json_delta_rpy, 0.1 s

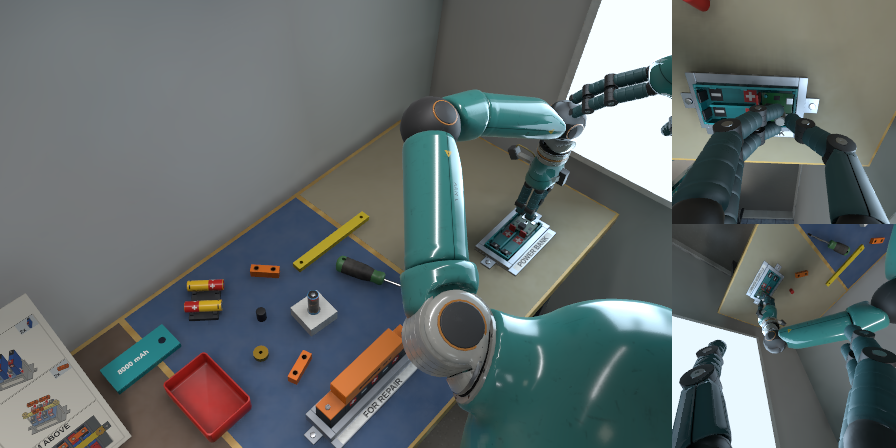R 363 -11 1237, 40 26 -88, -2 96 27, 126, tips 0 -75 146, 12 74 147, -12 74 147. L 531 3 858, 0 0 -100, 76 -65 0, 1, tips 0 9 145, 12 -8 146, -12 -10 146. Base. Camera -329 355 1766, 66 4 -75, 7 -100 0

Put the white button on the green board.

{"left": {"position": {"x": 0.0, "y": -0.1, "z": -5.0}, "rotation": {"roll": 0.0, "pitch": 0.0, "yaw": 0.3}, "grip": 0.00}}
